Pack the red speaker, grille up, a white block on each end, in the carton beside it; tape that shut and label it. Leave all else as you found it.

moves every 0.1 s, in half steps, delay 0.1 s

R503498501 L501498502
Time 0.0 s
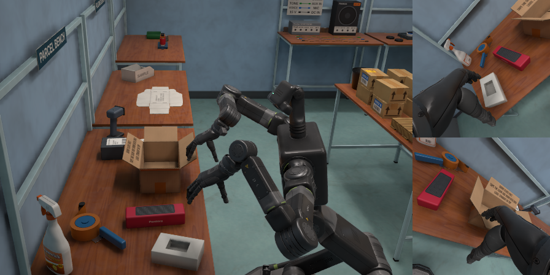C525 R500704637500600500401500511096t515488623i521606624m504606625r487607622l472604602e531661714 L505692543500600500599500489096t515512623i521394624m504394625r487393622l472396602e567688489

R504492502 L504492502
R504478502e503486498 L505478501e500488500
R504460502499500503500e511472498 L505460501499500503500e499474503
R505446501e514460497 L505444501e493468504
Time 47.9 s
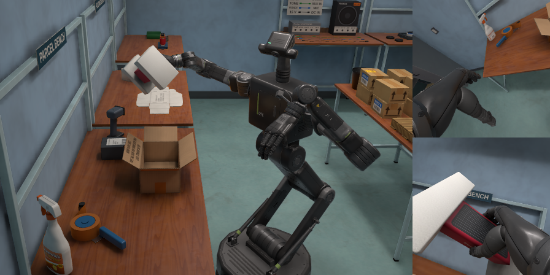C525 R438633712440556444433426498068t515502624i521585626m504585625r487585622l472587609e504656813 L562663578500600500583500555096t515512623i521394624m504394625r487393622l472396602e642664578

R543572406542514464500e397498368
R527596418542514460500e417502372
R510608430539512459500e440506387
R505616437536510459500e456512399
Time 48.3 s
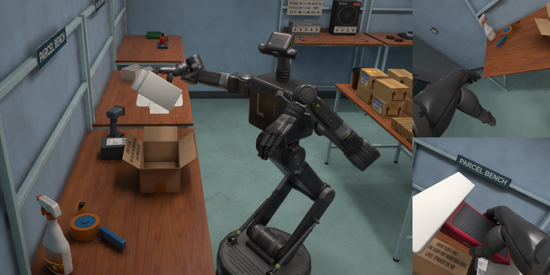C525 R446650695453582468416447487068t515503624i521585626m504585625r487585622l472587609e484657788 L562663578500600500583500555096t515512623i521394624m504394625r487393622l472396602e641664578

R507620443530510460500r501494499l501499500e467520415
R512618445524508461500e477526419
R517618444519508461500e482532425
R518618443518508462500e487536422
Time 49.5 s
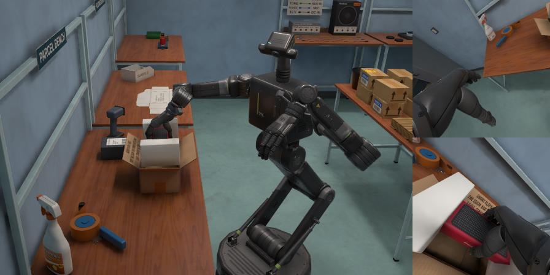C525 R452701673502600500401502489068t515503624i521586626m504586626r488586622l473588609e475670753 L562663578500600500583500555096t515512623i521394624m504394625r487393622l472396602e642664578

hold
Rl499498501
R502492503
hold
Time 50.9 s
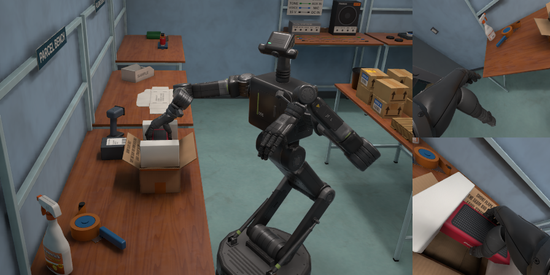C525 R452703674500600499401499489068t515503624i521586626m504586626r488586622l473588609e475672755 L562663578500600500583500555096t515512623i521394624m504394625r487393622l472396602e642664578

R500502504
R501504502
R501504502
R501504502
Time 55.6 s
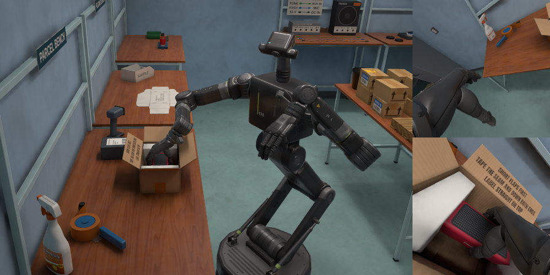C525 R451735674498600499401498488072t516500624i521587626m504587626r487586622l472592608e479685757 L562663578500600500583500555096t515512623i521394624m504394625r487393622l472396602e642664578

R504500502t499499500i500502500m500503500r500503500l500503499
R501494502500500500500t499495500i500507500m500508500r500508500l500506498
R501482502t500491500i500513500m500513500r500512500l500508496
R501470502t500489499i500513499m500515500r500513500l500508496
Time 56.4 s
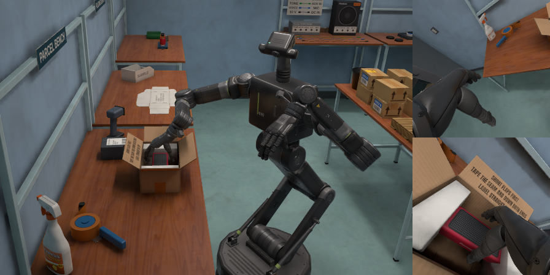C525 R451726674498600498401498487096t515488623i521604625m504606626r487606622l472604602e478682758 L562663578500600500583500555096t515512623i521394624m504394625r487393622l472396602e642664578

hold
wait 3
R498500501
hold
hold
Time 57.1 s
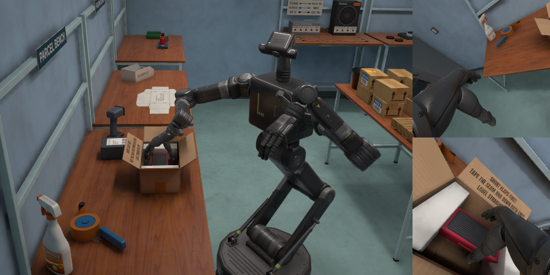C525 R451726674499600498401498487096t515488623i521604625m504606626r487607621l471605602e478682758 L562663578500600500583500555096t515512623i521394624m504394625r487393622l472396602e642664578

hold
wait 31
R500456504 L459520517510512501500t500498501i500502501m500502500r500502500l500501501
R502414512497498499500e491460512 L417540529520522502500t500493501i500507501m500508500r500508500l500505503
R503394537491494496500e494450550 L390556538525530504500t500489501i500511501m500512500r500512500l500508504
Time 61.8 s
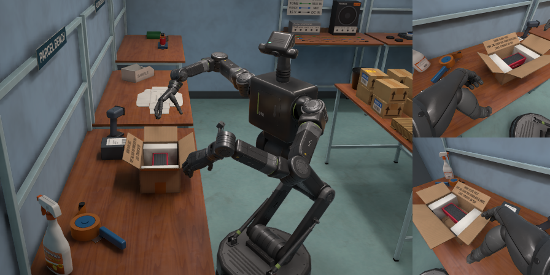C525 R459694734527582450411502455096t515488623i521604625m504606626r487607621l471605602e522649823 L495698604510584553599495490060t515491625i521415626m504415625r488415622l474418611e585688587

R506576543486492496500 L414544526519522505500
R505576520495494499500 L429536520516518504500
R505548509 L459524512510512501500
R504518502 L484508504
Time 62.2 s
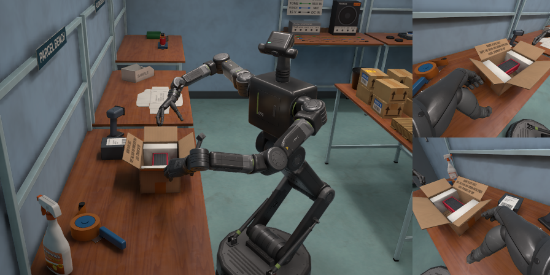C525 R460708743532577444413501451096t515488623i521604625m504606626r487607621l471605602e527651825 L478706610517577562597499474060t515491625i521415626m504415625r488415622l474417611e566685598

R503500498500500500500
hold
L503498498
hold
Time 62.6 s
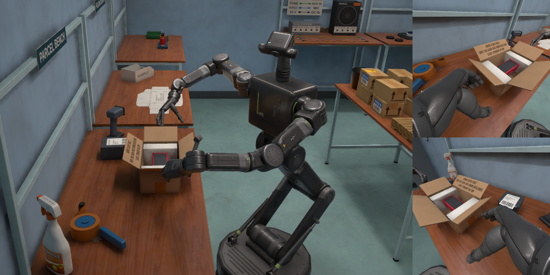C525 R461709743532576444413501450096t515488623i521604625m504606626r487607621l471605602e527652825 L478707610518576562596499473060t515491625i521415626m504415625r488415622l474417611e562682600

hold
hold
R505494497 L505496497
hold
R503496498
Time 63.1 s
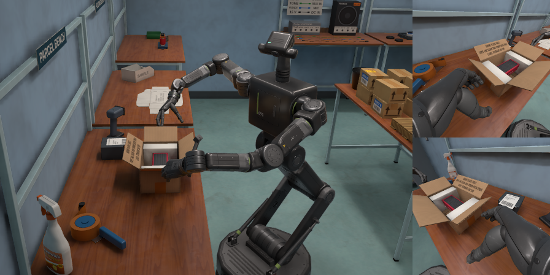C525 R460709743532576444413501450096t515488623i521604625m504606626r487607621l471605602e527652825 L478707610518577562596499473060t515491625i521415626m504415625r488415622l474417611e562682600

hold
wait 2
Rt500499500i500504499 L502498499
Rt500493497i500511495m500505497r500502499
Rt498485492i500518489m500512492r500509495l500505497
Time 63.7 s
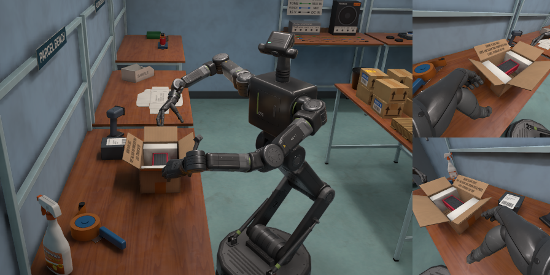C525 R461709743532576444413501450096t515487623i521605625m504606626r487607621l471605602e527652825 L478707610518577562596499473060t515491625i521415626m504415625r488415622l474417611e562683600

Rt500481487i500520485m500520486r501513492l500509493
Rt500484487i500513490m500515489r500520486l498516486
Rt502490491i500509492m500511491r500514489l499514488
Rt499496496m500506495r500509492
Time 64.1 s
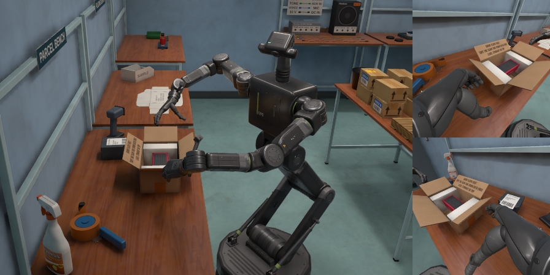C525 R461709743532576444413501450096t515468611i521626611m504624613r488621613l472612596e527652825 L478707610518577562596499473060t515491625i521415626m504415625r488415622l474417611e562682600

Rt500498498l499505495
Rl499504495
R502512496r500501499l499503496 L503512501501500502500
R503534494 L501534502
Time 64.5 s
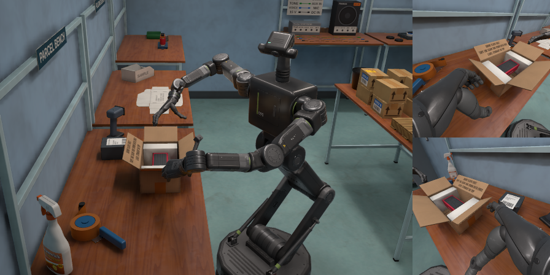C525 R461709743532576444413501450096t515464606i521630607m504630608r487630605l470623586e527652825 L478706610518577562596499473060t515491625i521415626m504415625r488415622l474417611e562682600

R505548488 L501550506
R503546482 L499550510
R504526475501498502500 L498530520499502503500
R502502467504496502500 L498504533498504504500
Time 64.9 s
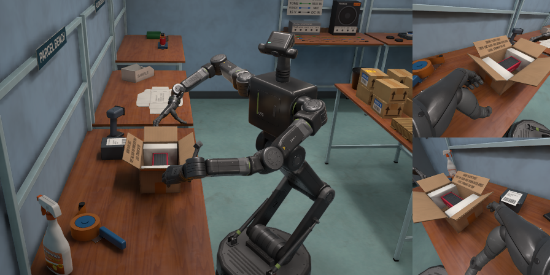C525 R461717741533576444413501450096t515463606i521630607m504630608r487631604l470623586e524653824 L478714611518576562596500473060t515491625i521415626m504415625r488415622l474417611e563686602

R498476464508484507500 L495474540492512507500
R490458474518468511500 L495456535485524511500
R483448482523456517500 L491448533482534517500
R478448485525452520500 L489452534480540521500
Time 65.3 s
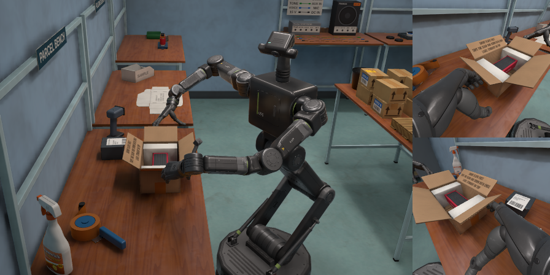C525 R460715735535581452419501441096t515463606i521630607m504630608r487631604l470623586e518654822 L476712618519580557594502465060t515491625i521415626m504415625r488415622l474417611e562687603

R478456478524450521500 L489460541481540523500
R477462472523448524500 L490466547481540523500
R477470465521448525500 L490476552483538523500
R477478460518448527500 L490484554486538524500
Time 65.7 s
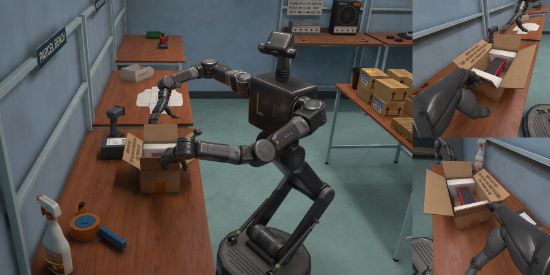C525 R455707733535591479443503418096t515463606i519629607m504630608r487631604l470623586e508657816 L474705625520589540580509441060t515491625i520416626m504415625r488415622l474417611e555680607

R475488457516450528500i503501499 L490496554489538525500
R475494457512450530500i503502499 L490504552490536527500i501499499
R479502455510454526500 L492514551491532524500
R485510453507462521500i503503498 L494522550493526520500i501497500
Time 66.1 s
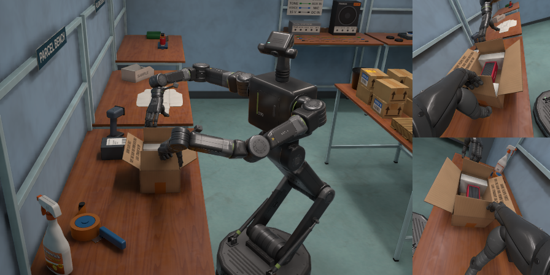C525 R449705726521598500472506404096t515463606i520628608m504630608r487631604l470623586e497660806 L471704635513595528561515422059t515491625i520418625m504415625r488415622l474417611e551679612

R494520453503474514500i502503498 L496530546498518513500
R500530456 L498536540i501495501
R506540458i501504498e481504474 L499538535
R507546464501500502500i500503498e485508478 L499538531i501494500e502520511
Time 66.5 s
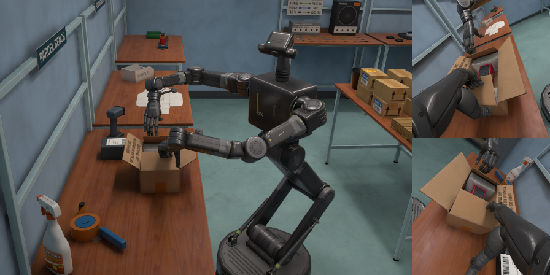C525 R446709717510599506491507401096t515463606i522629607m504629609r487631604l470623586e490662798 L469709643507597524548518414059t515491625i521419625m504415625r488415622l474417611e550682616

R504518459501498502500i499499500m501503499 L500528521i501495500
R502474448499496503500 Li500499500
R498456425496494505500i499498501m500503499 Li499502500
R495468404495490507500m500502499 Lm500497501
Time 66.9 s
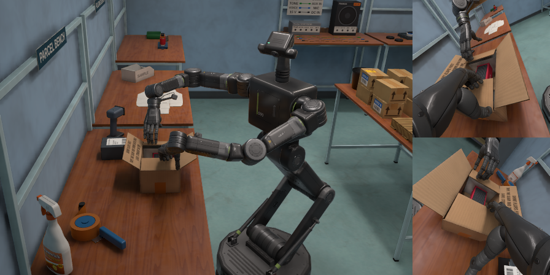C525 R446712709509599506492506401096t515463606i522630606m504630608r487631604l470623585e486663793 L469715648507597524549518414060t515491625i522413625m504418625r488415622l474417611e550685618

R495494387493488508500m499500500 Lm500496501
R495506378493488508500m500499500e462508409 Li500501500
R496518389492488507500
R496528405492490507500 Lm500496501
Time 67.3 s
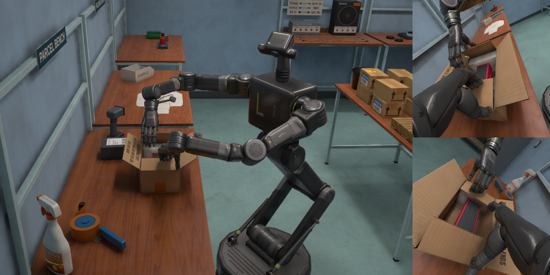C525 R444710688504600502499502400096t515463606i521630607m504631608r487631604l470624585e479665778 L469715648507597524548518414060t515491625i521415625m504417625r488415622l474416611e550685617

R497542435494494506500 L503500501
R499556459t499501500
R501556478499498503500
R501548490 Lt499500500m500497501
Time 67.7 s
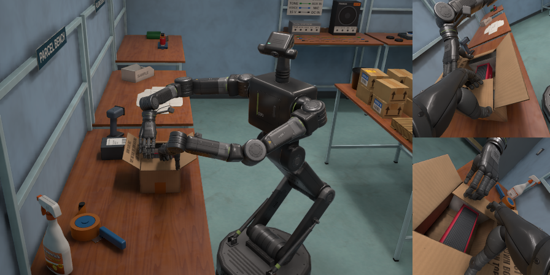C525 R443717674501600499503499400096t517463605i521630607m504630608r487631604l470624585e476669766 L469715648506597524548518414060t515491625i521415625m504416625r488415622l473416611e550685618

R502532496t497502502 Lm500500499
R502520499m500499501 L502500496500500500500m500502500
Rt496502502m500499502 Lm500502500
Lt501499500m500501500
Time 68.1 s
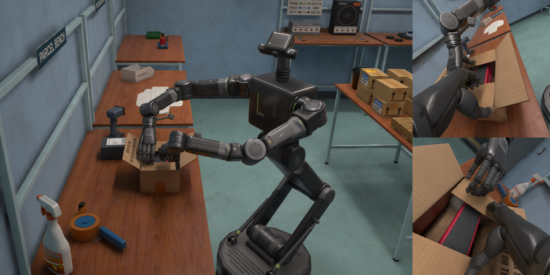C525 R443723673500600498504498400096t517463605i521630607m504631607r487631604l470624585e476672765 L469715648507597524548518414062t514491624i521415625m504414625r488415622l473416611e550685618

Rt496502502 L501500497
Rm499499502 L502492499
R502510499502498499500t496503502 L502460499
Rm499499502 L506428499501498502500
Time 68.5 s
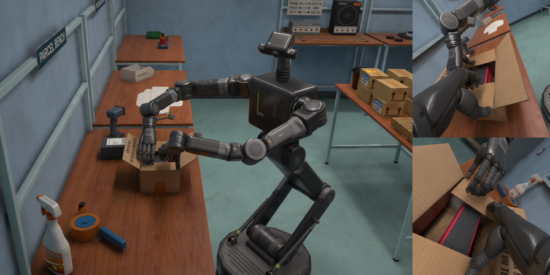C525 R443723673500600498504498400096t516463605i521630607m504631607r487631604l470624585e476672765 L469714648507597524548517414060t515491624i521415625m504415625r488415622l473416611e550685618

Rm499499502 L527428503501490506500
Rt496503503m499499502 L551452508503484510500
L573484511505478513500
Rm499499502 L584502514504476516500
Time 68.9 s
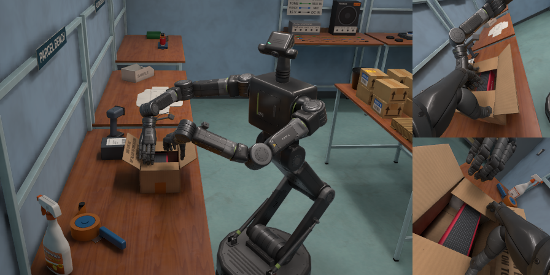C525 R443723672500600497504497400096t516463605i521630607m504631608r487631604l470624585e476672765 L475703649500597525554521418060t515491624i521415625m504415625r488415622l473416611e554687612

Rt495504503m499499502 L593518518504472516500e610586455
L605528523506468519500
L613538525507466521500t501501500
R503512501t496504504 L616546526507468521500
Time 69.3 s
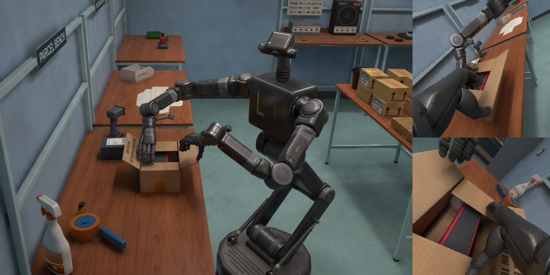C525 R443723672500600497504497400096t515463605i521630607m504631608r487631604l470624585e476671765 L493706653483595526566530431059t514489624i521415625m504415625r488415622l473416611e575704603

L602546525506470519500
L576558521503478514500
L546568513503486510500m500502500
Rt498504503 L514574504m500501500
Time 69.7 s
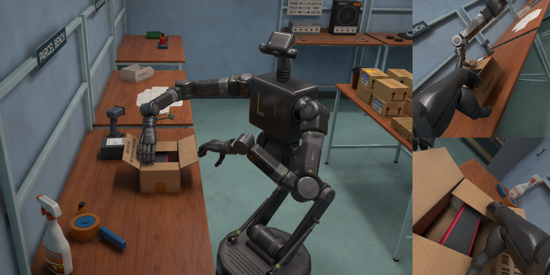C525 R443723672500600497504497400096t514463606i521630607m503631608r487631604l470624584e476671765 L510716657467591525573541446060t515491624i521415625m504415625r488415622l473416611e603719603

Rm501498501 L492568498501498502500
L472540495499498498500
L465506495
Rt498504504m501497502 L466472497499496494500
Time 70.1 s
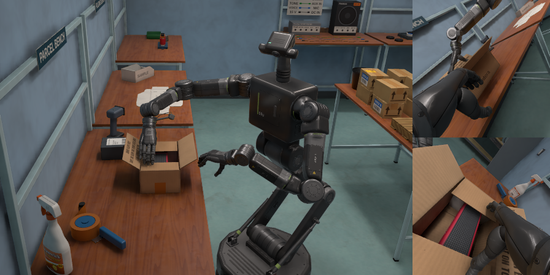C525 R443723672500600498504498400096t514463606i521630607m503631608r487631604l470624584e476671765 L508727657466591524574542448060t515491624i521415625m504416625r488415622l473416611e610723607

L476454498499494491500
Rm501497502 L481444499498492489500
Rt498504503 L483442498498492488500
L478442499498492488500
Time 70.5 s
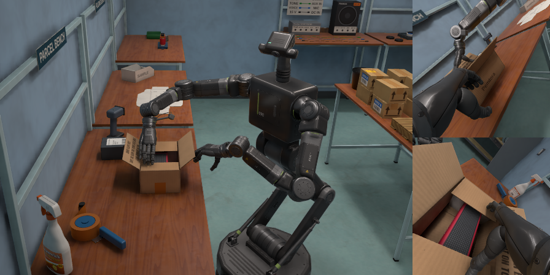C525 R443723672500600498504498400096t515463606i521630607m504631608r487631604l470624584e476671765 L504719657470593522578537450060t515491624i521415625m504416625r488415622l473416611e600721606

L474446499498490488500e432474502
L465450499499490487500e431472508
Rm501497503 L460454498499490487500r499498500e429468509
Rt499504504 L454458496499490487500
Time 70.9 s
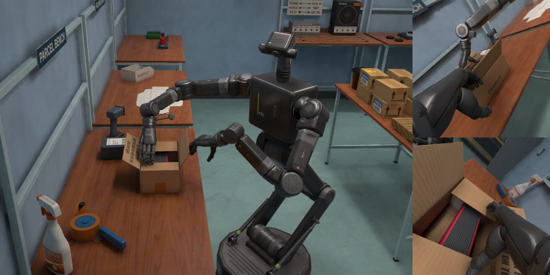C525 R443723672500600498504498400096t515463606i521630607m504631608r487631604l470624584e476671765 L498709657477595520584529455060t515491624i521415625m504416625r488417622l473416611e587716606

L451466496499490487500
L447470496501490486500r499497500
L445478497500488484500e439450503
Rm501496502 L443488498502486483500r499496500e445444497
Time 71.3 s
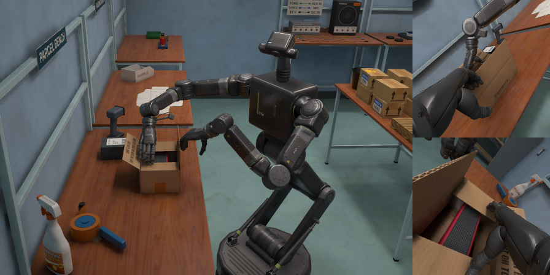C525 R443723672500600497504497400096t515463606i521630607m504631608r487631604l470624584e476671765 L489702657486597518590520461060t515491624i521415625m504416625r487417622l473416611e574708608

R503504501 L442498496502486483500
R503472501502500499500 L442510496502486483500
R496440500500504500500 L448520498500486484500r500496499
R471420503497518502500e497462506 L457532497500490488500
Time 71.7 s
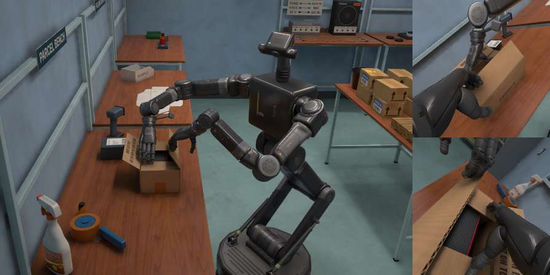C525 R443720672500600498504498400096t515464607i521630607m505629609r487631604l470624584e476671765 L478703657496598518595509470060t515491624i521415625m504416625r488416622l474416611e563699610

R450424506495532503500t500500499m500501499 L470542496
R423430507491548505500t501498497m499503498 L480548498501498497500
R416446507491550505500t501497497 L490550499r499494501
R442466503493534504500 L497548499r499496501
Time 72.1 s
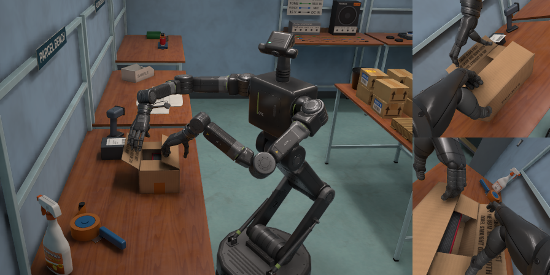C525 R431706673497600494480494402096t515465607i521630607m504629609r487631604l470624584e476664766 L472710656499598518596506473060t515491624i521415625m504416625r488415620l473416611e560698613

R478486501498514504500 L503544498r499497501
L506532499r499498501
R504496500 Lr500502501
R504496500500500500500 Lr501503500l500501500
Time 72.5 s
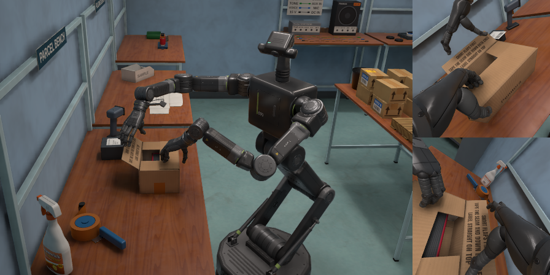C525 R426703674495600493470491405096t515464606i521630607m504630608r487631604l470624584e475663766 L471715656498598518596506474060t515491624i521415625m504415624r487411622l473416611e561701614

L507510500r501503500l499497499
Lr500502500
R472496500497516502500
R428494502491544505500 Lm500501502
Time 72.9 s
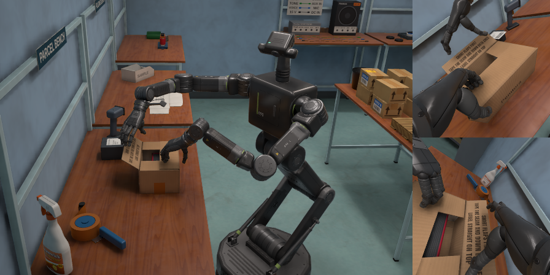C525 R426703674495600492469491405096t515464606i521630607m504630608r487631604l470624584e475663766 L471715656498598518596507474060t515491624i521415625m504415624r487414622l474417611e562701614

R392490504489564509500
R383488505489572509500e493488460
R381488506487572510500e491484448
R383490505487570510500
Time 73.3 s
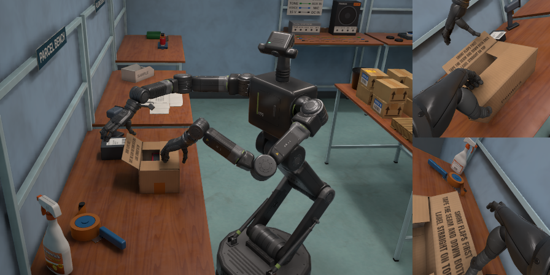C525 R405702675487599489434483427096t515464606i521630607m504630608r487631604l470624584e475662761 L471715656498598518596507474060t515491624i521415625m504415625r487415622l473417611e562701614

R404506505489558509500
R430526503492544507500
R464548502496528505500
R494562501498514504500 Lm499501501
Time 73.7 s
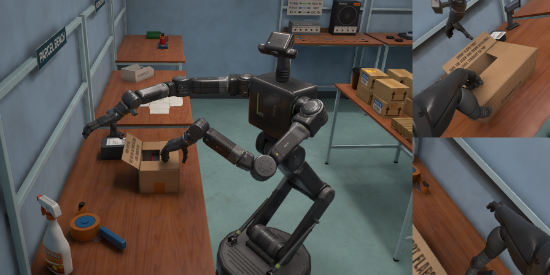C525 R387704676479597489413476456096t515464606i521630607m504630608r487631604l470624584e473661749 L471715656498598518596507474060t515491624i521415625m504415625r487415622l473417611e561701614

R520552502
R537522504
R543486503
R545464502502500499500
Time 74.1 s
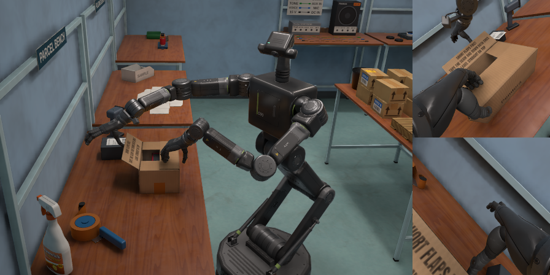C525 R390712676477597489412474460096t515464606i521630607m504630608r487631604l470624584e474666751 L471715656498598518596507474060t515491624i521415625m504416625r487415622l473416611e561701614

R542454501502500496500
R543454503
R548462503501500495500e501476525
R552466502501500495500
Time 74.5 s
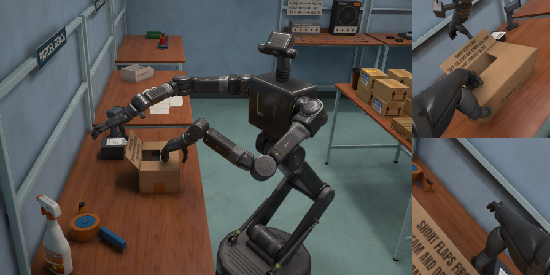C525 R398705677478597490412476460096t514466608i521630607m504630608r487631604l470624584e474663757 L471715656498598518596507474060t515491624i521415625m504416625r487415622l473416611e561701614

R557474502503500494500t501497498
R561484502503500494500t502495496
R562496504503500494500t503494495
R560506505503500494500t503493494
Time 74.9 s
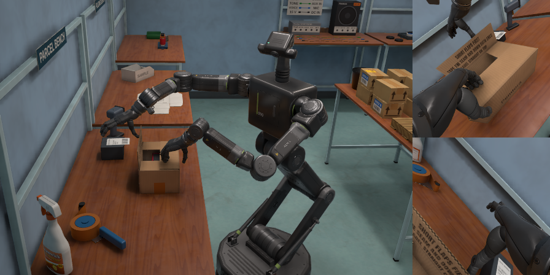C525 R409701678481598491411479459096t513467609i521630607m504630608r487631604l470624584e475660763 L471715656498598518596507474060t515491624i521415625m504416625r487415622l473416611e561701614

R558516504 Lm500500501
R555524503502500496500t500494495
R550534503502500496500
R546540504e503506514
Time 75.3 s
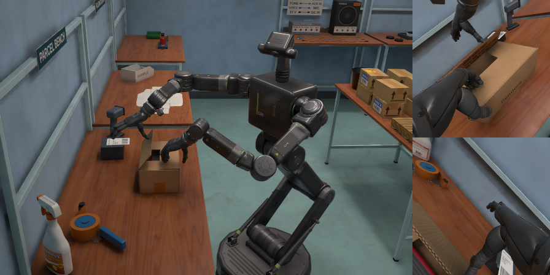C525 R419705678484598492411482459096t514465608i521630607m504630608r487631604l470624584e476661767 L471715656498598518596507474060t515491624i521415625m504416625r487415622l473416611e561701614

R539544503t503494494e502510508
R529542502
R522544501t503494494
R516544500t502495495
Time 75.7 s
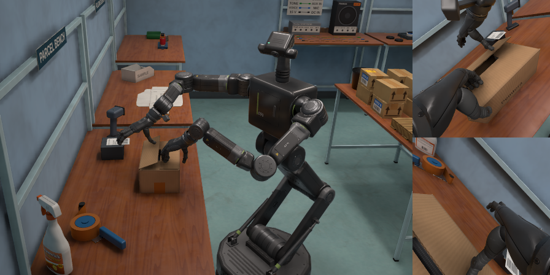C525 R426712679485599493411483459096t513463606i521630607m504630608r487631604l470624584e476662769 L471715656498598518596507473059t515491624i521415625m504417625r487415622l473416611e561701614

R513534499t503496495
R509520499t504496496 Lm499498502
R507508500
Rt505496496 Lm499497502
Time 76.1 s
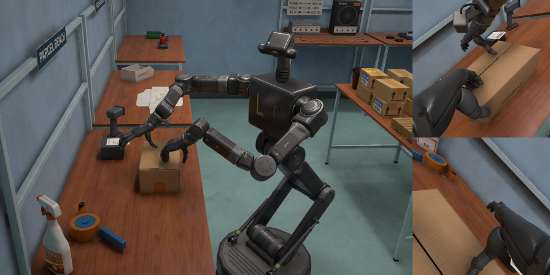C525 R427717679485599493411484458096t513463605i521630607m504630608r487631604l470624584e476665769 L471715656498598518596507473059t515491624i521415625m504417625r487415622l473416611e561701614

Rt505496497
R504498500t503501502i500497503m500497503r500497503l501496504 L506504499t500503500i500497500m499493501r500497500l499495499
R503466498t502509509i500491508m500491508r500491508l502492509 L506474499t500509500i500492500m499486501r500492500l499490497
R504432500t501512511i500489510m500488510r500488510l502489511 L507440496t500514500i500487500m499478500r500487500l499486495
R506410506499500503500i500488509m500488509r500488509l501488510 L507418492500496500500t500516499i500484499m500474498r500485500l499486494
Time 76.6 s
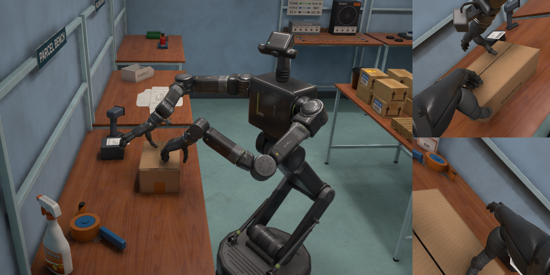C525 R427715679486599493411484458096t513465608i521626610m504627612r487627608l471619590e476664769 L471714656499598518596506474067t515494624i521412626m504412626r487411622l473412610e561701614

R515414519499496503500t503510506i500487508m500487508r500488508l500489509e507464528 L510426478500490500500t500513498i500487498m500476496r500487499l500491496
R535424540498490504500t503506504i500486508m500487507r500488507l500491506e516468553 L520456450502478499500i500494499m500484497l500493496
R553436564498484504500t501505503i500488506m500488505r500488505l500490506e531476586 L528484420503464501500i500497499m500502500
R568446583496480505500t500504502i500488503m500488502r500488503l500490505e546486605 L535510397504454500500i500499500m501511502
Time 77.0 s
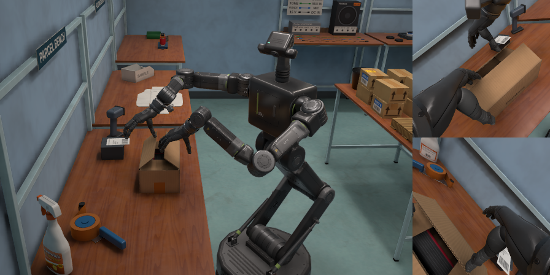C525 R430699683484598492412482456096t515478617i521610622m504610623r488612619l472604602e478658775 L472701652498598518598506480096t515511623i521395624m503382623r487395621l472398603e559695611

R576452592496478505500t500506503i500489501m500489500r500490501l500490505 L536522385503448501500
R581454597496476505500t500508504i500490500m500488500r500488500l501491503 L537528380503446501500m500505501
R581456597496474505500t500511504i500489500m500488500r500489500l501491502 L539532379503444501500
R578454596496474505500t500512503i500487500m500488500r500488500l500489500 L538528377504444500500
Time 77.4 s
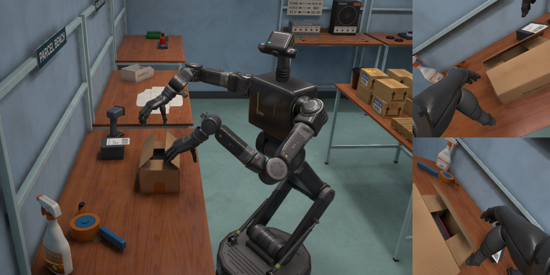C525 R444690700482598487420478444095t515485622i521595625m504595625r488597622l473591609e489656797 L479705630491598519599506514096t515512623i521394624m504393625r487394621l472395602e571699603

R571458588498478504500t500510501i500487500m500488500r500488500l499493499 L536528378504444500500
R548474555499486503500t500510500i500493500m500489500r500488500 L535528381503446501500
Rt500512500i500495500m500495500r500495500 L535530381503446501500
R502498499t500512500i500496500m500497500r500496500 L536530378503444501500
